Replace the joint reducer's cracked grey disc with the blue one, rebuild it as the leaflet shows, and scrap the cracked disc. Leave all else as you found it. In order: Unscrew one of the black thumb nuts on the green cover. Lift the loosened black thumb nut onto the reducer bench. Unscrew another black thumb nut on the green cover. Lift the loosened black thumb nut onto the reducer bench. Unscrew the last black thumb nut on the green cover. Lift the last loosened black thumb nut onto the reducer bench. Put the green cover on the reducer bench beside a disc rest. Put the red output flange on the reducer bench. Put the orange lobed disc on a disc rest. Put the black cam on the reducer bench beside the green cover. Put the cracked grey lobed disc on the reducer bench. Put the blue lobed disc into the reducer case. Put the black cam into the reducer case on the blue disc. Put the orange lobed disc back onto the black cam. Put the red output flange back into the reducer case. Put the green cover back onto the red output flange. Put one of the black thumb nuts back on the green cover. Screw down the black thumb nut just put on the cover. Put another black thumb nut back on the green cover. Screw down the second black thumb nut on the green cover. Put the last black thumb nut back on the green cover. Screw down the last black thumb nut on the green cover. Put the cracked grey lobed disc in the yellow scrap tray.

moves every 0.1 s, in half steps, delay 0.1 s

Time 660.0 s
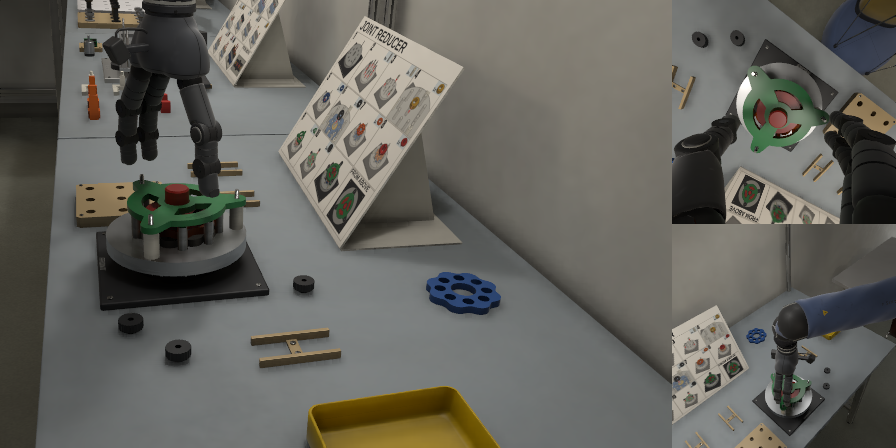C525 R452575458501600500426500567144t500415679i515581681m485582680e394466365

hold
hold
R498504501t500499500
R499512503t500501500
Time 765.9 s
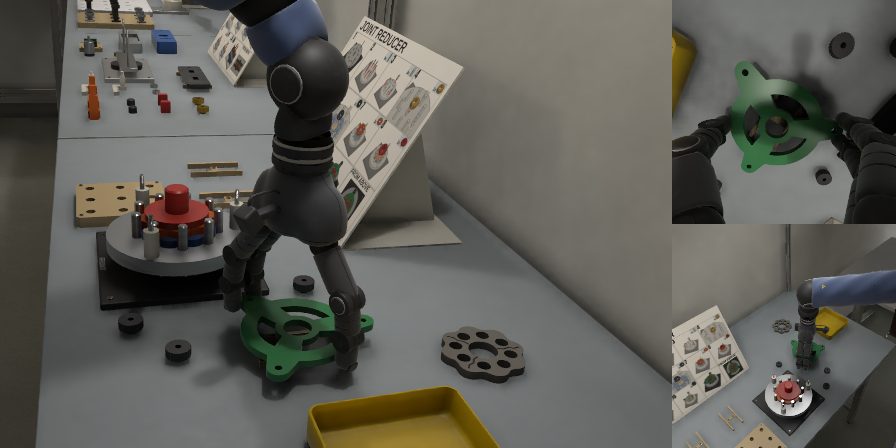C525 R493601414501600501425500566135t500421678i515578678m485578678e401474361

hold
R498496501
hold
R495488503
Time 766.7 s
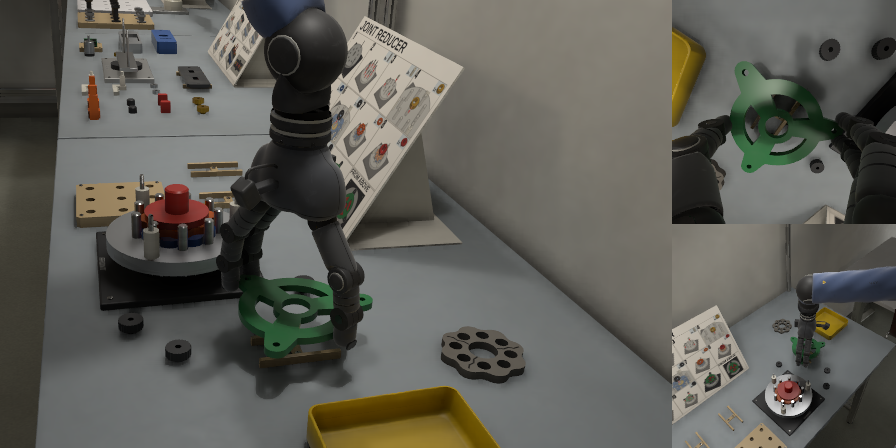C525 R491593415501600501425500566135t500421678i515578678m485578678e397470363

R465414536e474478507
R453428549e485498492
R440454563e491502491
R430476573
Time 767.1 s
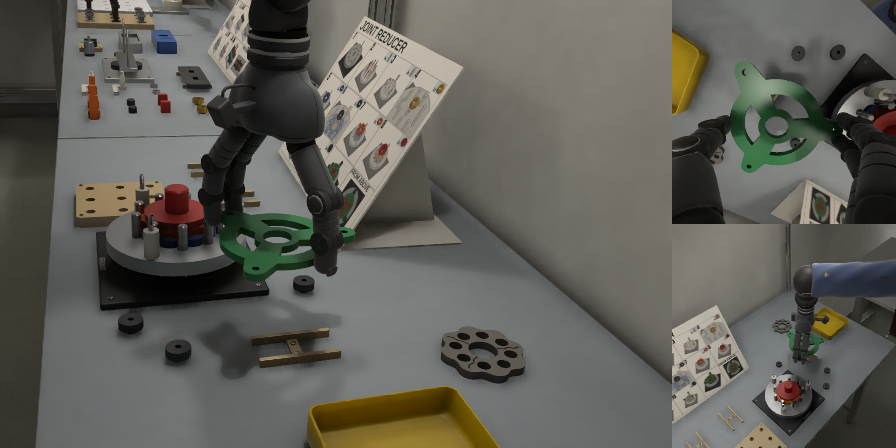C525 R483577425501600501425501566135t500421678i515578678m485578678e391467362

R427488576
R425492577
R425494577
R431496572501500502500
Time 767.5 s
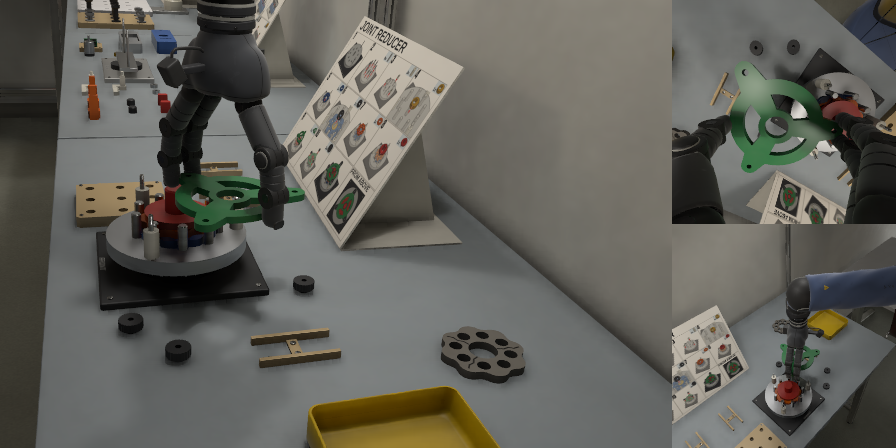C525 R467575441501600500425501566135t500421678i515578678m485578678e390465364

R436498567
R445502555501500502500
R455506544
R471510531
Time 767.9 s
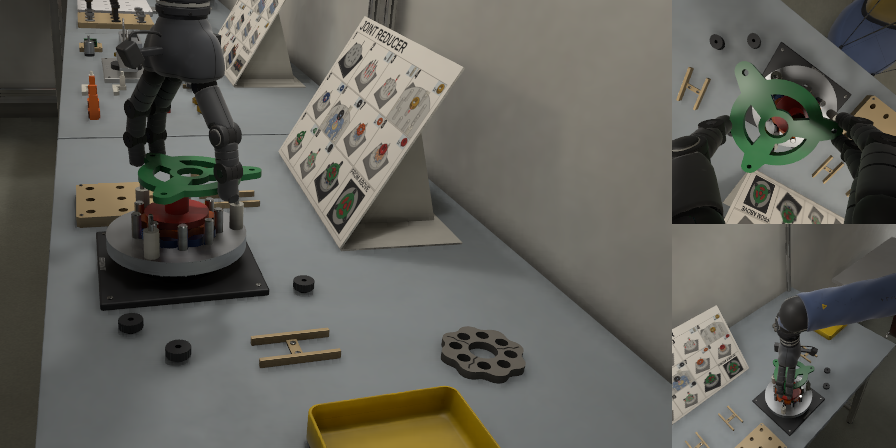C525 R455575455502600499425502567135t500421678i515578678m485578678e391463367

R483510515
R492508506
R496504502t500511501i500491502m500490502
R498502501
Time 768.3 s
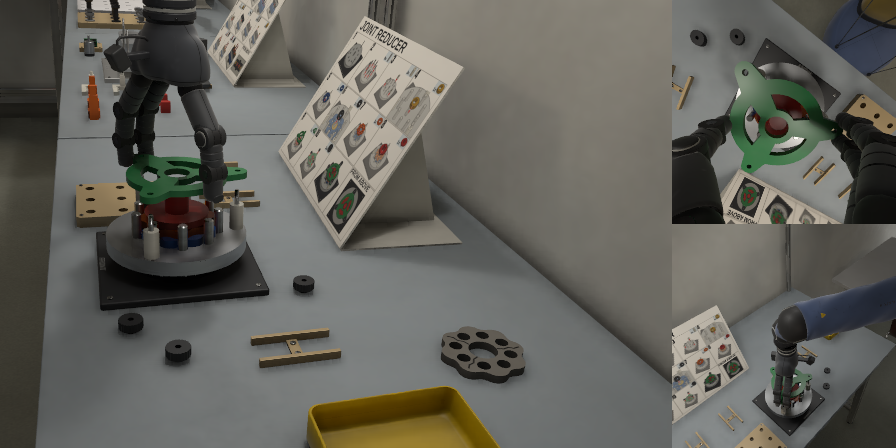C525 R452578458501600500425501567135t500421678i515578678m485578678e393464367

hold
hold
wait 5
R496502500
R496510502
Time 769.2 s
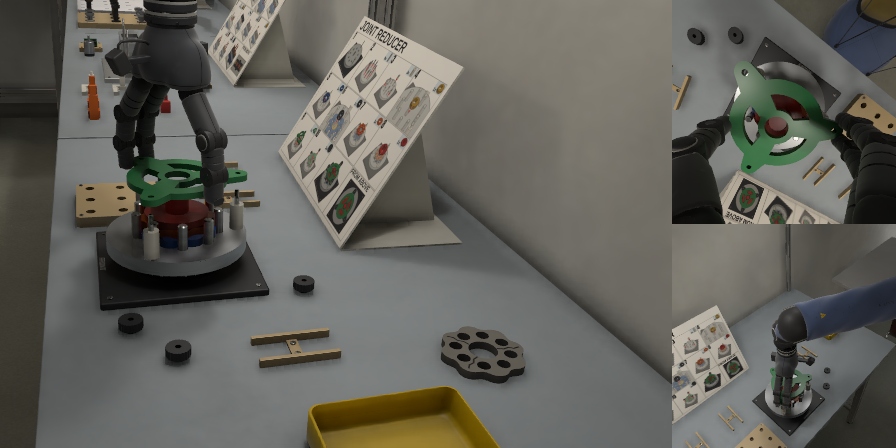C525 R452579458501600500425500567135t500421677i515578678m485577678e393464367

R496512502
R498508501
R497508499
R496510500
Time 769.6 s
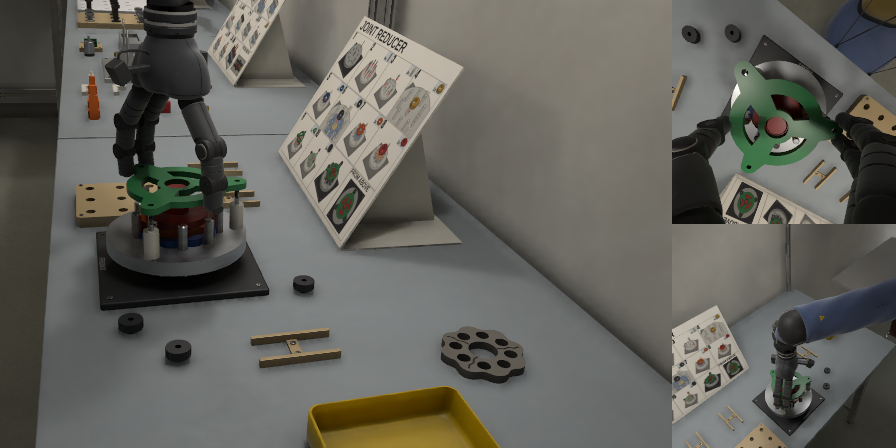C525 R452582458501600500425500567135t500421677i515578678m485577678e395465366

R497510499502500499500
R500510500
R498506501
R497500504500498500500
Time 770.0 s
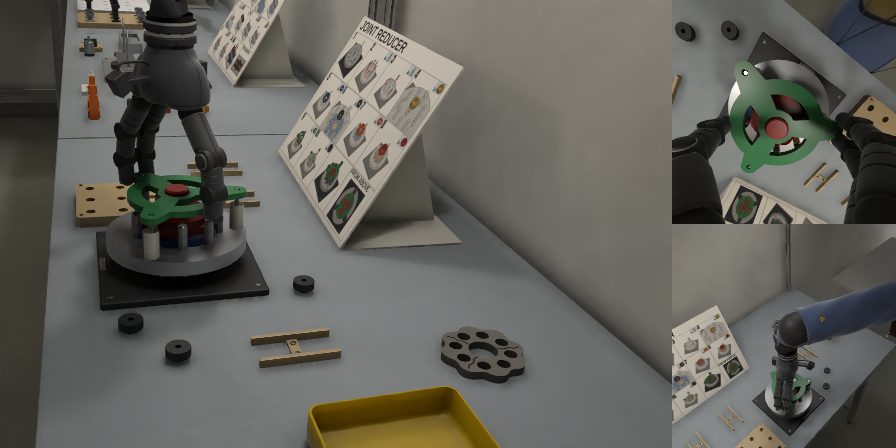C525 R452585458501600501425500567135t500421677i515578678m485577678e396467365

R497498504
R496498502
R496498500500502500500
R496500500500504500500
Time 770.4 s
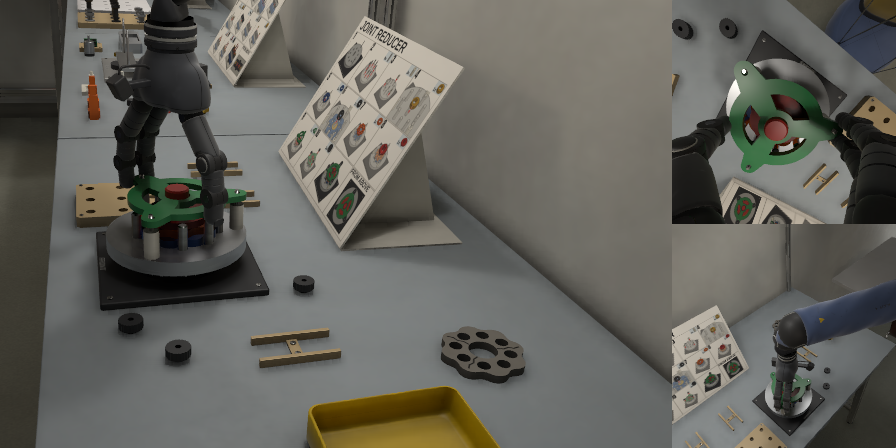C525 R452585458501600501425500566135t500421677i515578679m485577678e397467366

R497500499
hold
R498498501
R498500501500498500500
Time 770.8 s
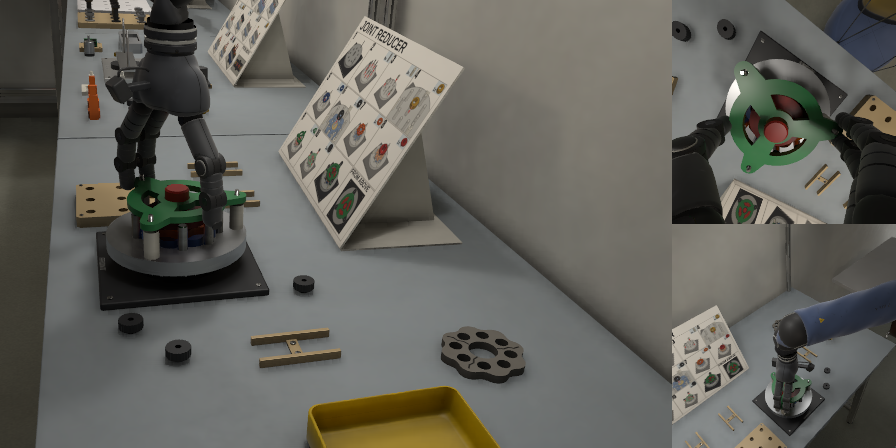C525 R452586458500600501426499567135t500421677i515578679m485577678e397468365

R498502501
R496502502
R496500500
hold
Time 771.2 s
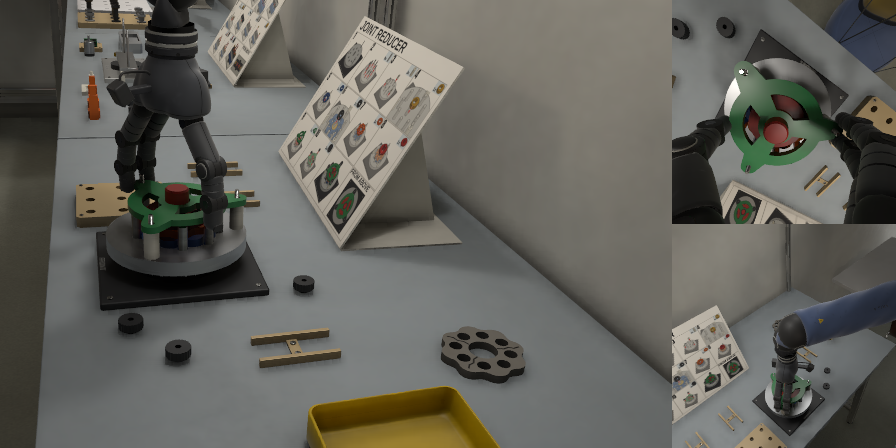C525 R452587458500600501426499567135t500420677i515578679m485577678e398468365

hold
R498498501
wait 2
Rt500510502i500493502m500492502
Rt500504501i500497501m500497501
Rt500499500i500501500m500501500
Rt500498500i500502500m500502500
Rt500497500i500503500m500503500
Rt500496500i500504500m500504500
Rt500496500
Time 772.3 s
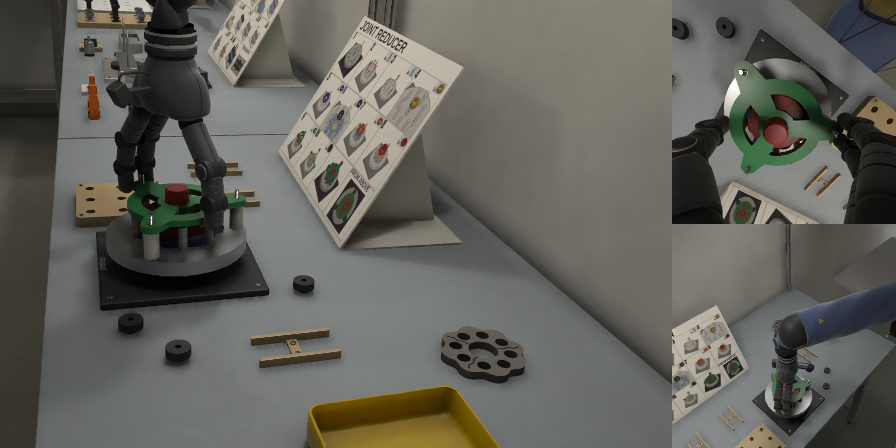C525 R452587458500600501426499567146t500415677i515583678m485583678e398468365

Rm500502500
Rm500501500
Rm500501500
hold
Ri500501500
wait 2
R498484501
R498468501t500505500i500496500m500496500
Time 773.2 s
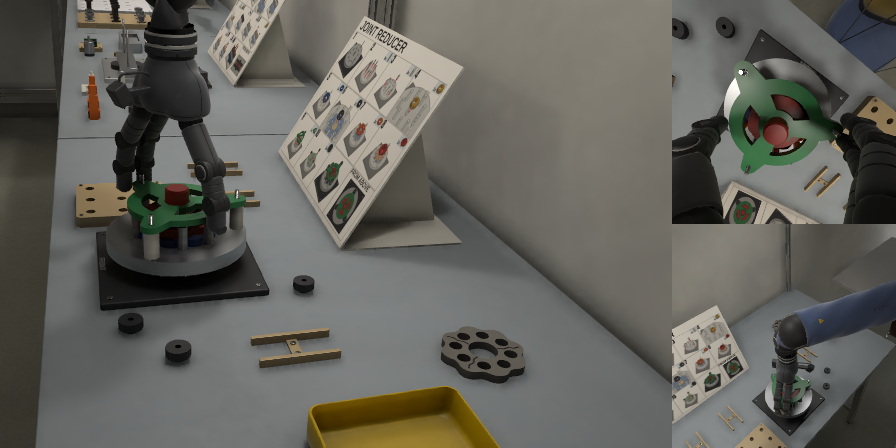C525 R452586458500600501426499567148t500414677i515585678m485584678e397468365

R496454500t500513500i500489500m500488500
R496450497i500489500e471478506
R502460486500492500500t500509500i500489500m500489500e472484499
R506474472500484500500t500505500i500489500m500489500e480498488
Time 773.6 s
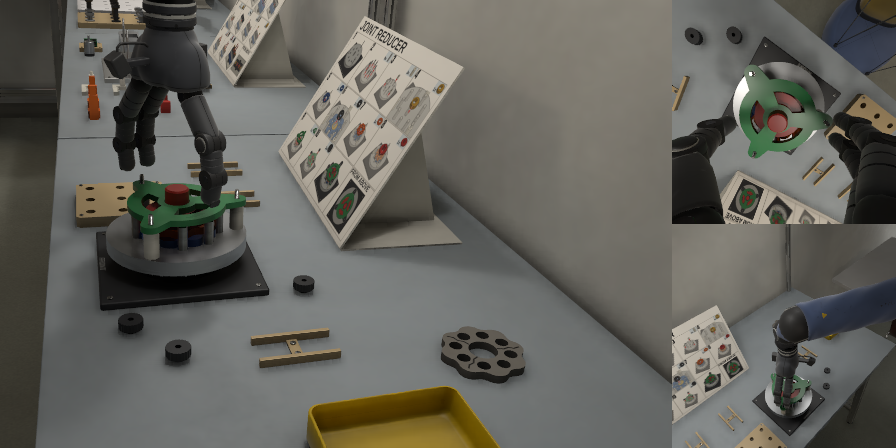C525 R452577457500600501424500565123t500427677i515573678m485572678e391464366

R507486465500480500500t500504500i500489500m500489500e483506480
R507492462500480500500t500505500i500489500m500489500e484508481
R506494461497478499500t500507500i500489500m500489500e485508483
R506496461497476499500t500508500i500489500m500488500e485506483
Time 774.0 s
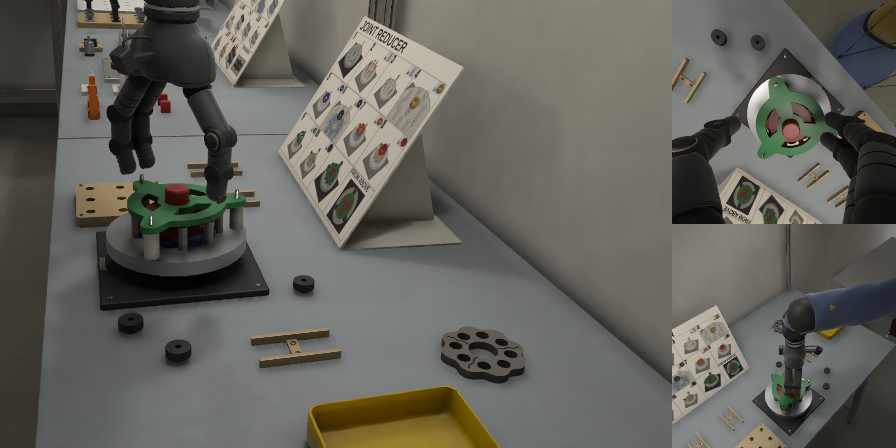C525 R454576448500600501414499552104t500433677i515559678m485559678e387465361

R506496461499476498500t500509500i500489500m500488500
R508498460499476498500t500509500i500489500m500488500
R506498461498476501500t500509500i500488500m500489500
R506498461498474501500t500509500i500495500m500495500
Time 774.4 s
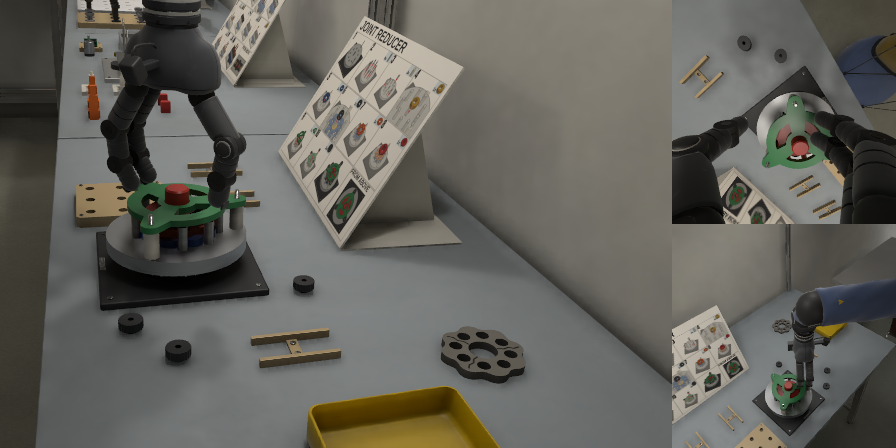C525 R456576439500600501406499535080t500443677i515546678m485545678e383466358

R506498461499474498500t500508500i500495500m500495500
R506498461499474498500t500511500i500496500
R506498461499472498500t500501500i500497500
R507498462499472498500t500505499i500493499m500494499
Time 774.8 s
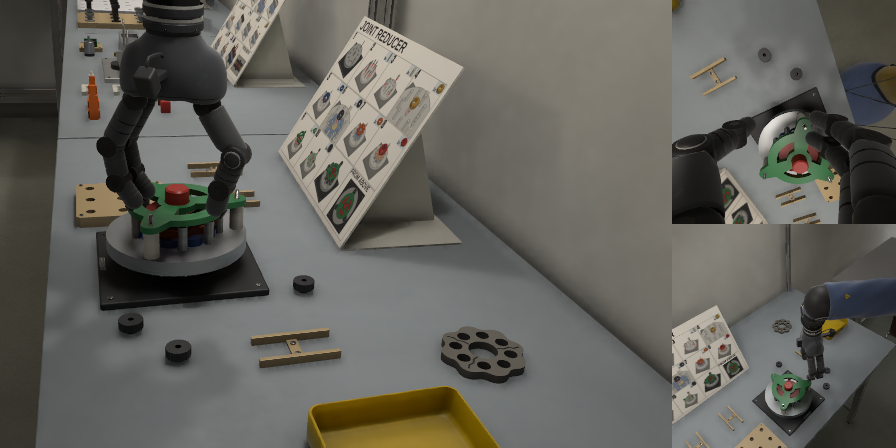C525 R458576430500600501401500514065t500454677i515541679m485540678e378467354

R506500461497474499500t500505500i500499500m500500499
R507504462498474501500t500507499i500496499m500496499
R507508462500472500500t500502500i500502500m500503500
R506512463499472498500t500501500
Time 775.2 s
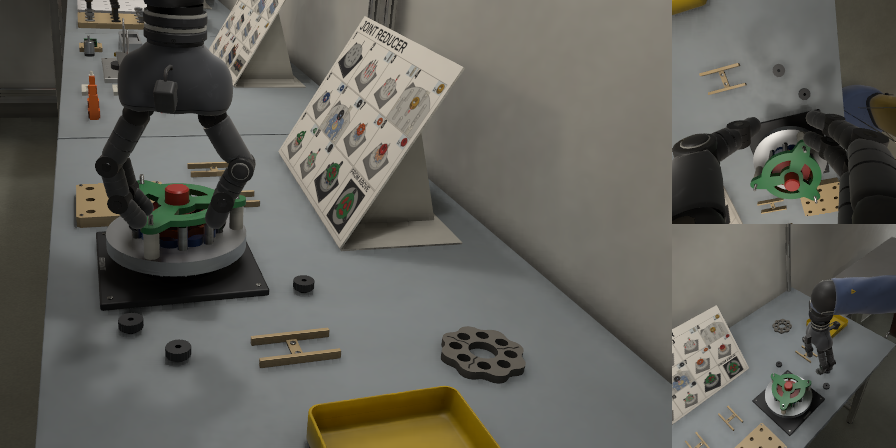C525 R461578421500600501400500493057t500458676i515538678m485538677e375467352

R505516466499474498500
R507520469499474498500
R506526472499476498500e501506493
R504528473499476498500e503508494
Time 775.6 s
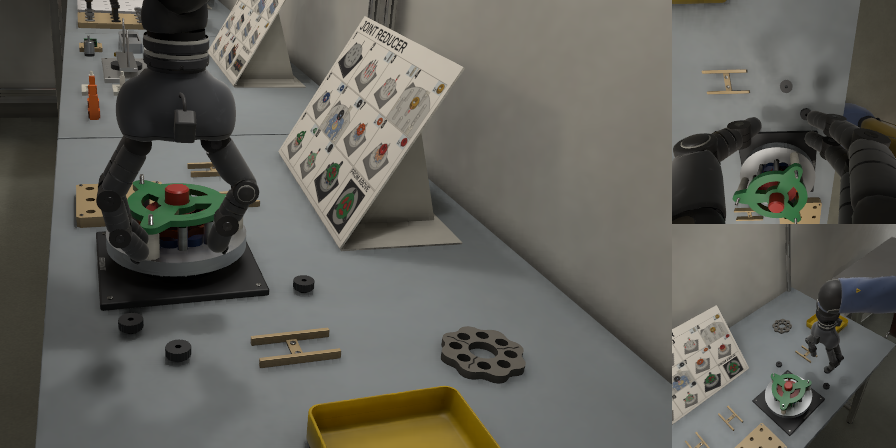C525 R463583414500600501404500473059t500458677i515540678m485540678e374468350

R503528476499476498500
R501530477500478500500
R501530477500478500500
R503530480499480498500
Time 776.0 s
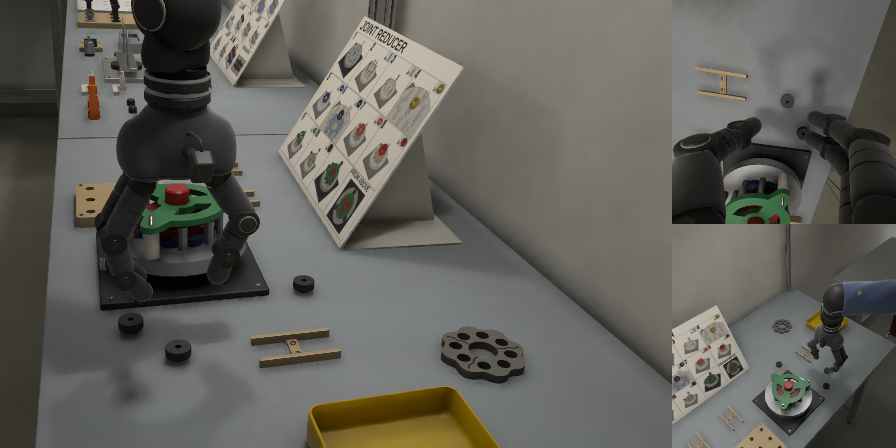C525 R464590408500600501410500456059t500458677i515540678m485540678e375471348

R502532483499482498500
R501532484499484498500
R500522491
R498514496
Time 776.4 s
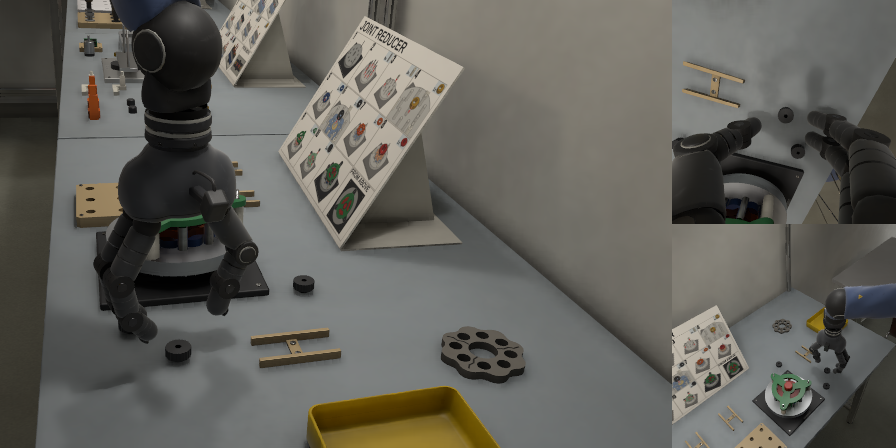C525 R465597405501600501415501447059t500458677i515540678m485540678e377474347

R497506499500498500500
R498502501
hold
hold
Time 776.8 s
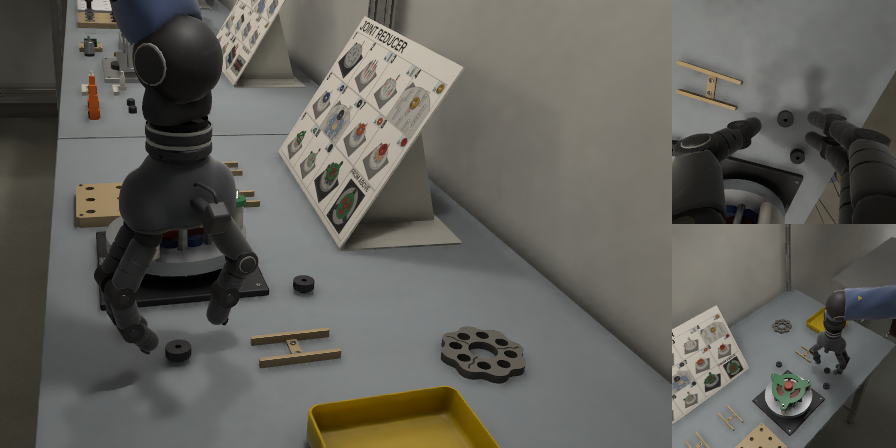C525 R465599405500600501416501446059t500458677i515540678m485540678e377474346

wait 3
R496504502t500508500i500492500m500492500
R496512502t500512500i500488500m500489500
R498516501m500489500
R498518501t500504499i500497499m500498500
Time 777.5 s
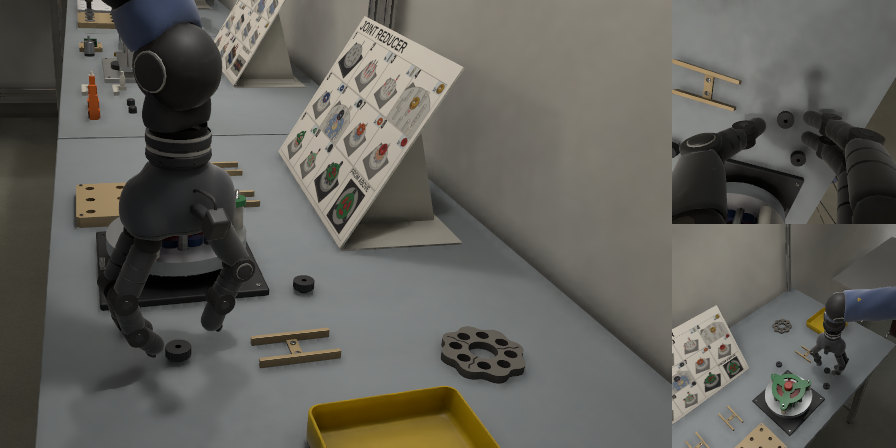C525 R465602405500600501416501446040t500468677i515530678m485531678e379476346

R496516500t500502500i500498500m500498500
R496512500t500503500i500498500m500498500
R498506501t500509498i500493499m500493499
R498504501t500501500i500499500m500499500
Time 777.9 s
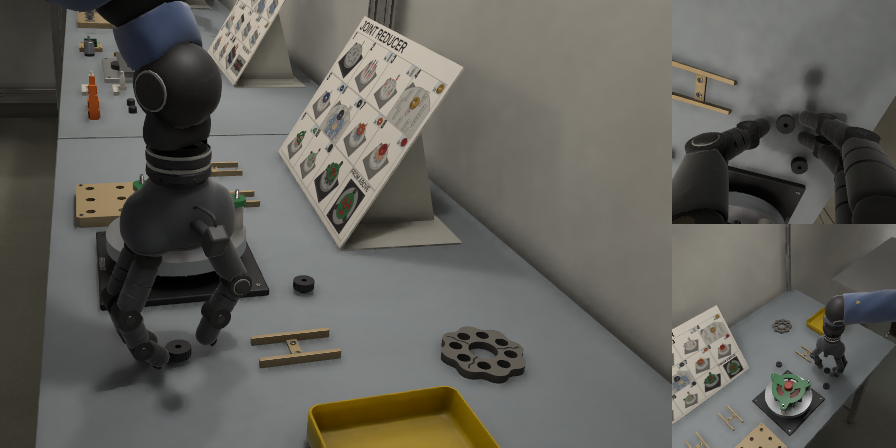C525 R465605405500600501416501446033t500473676i515527678m485528677e380477345

Rt500498501m500500501
Ri500503501
hold
Rt500499500
Rt500505500i500496500m500495500
